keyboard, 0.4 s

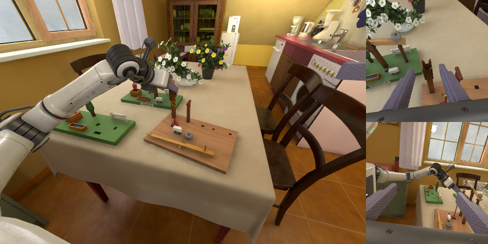R 225 63 147, -92 7 38, 38 1 92, 128. L -58 235 549, 33 58 75, 91 0 -41, 52. Base. Camera 418, 0 60 80, 100 0 0

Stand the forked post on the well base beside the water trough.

L> d4 f9 w8
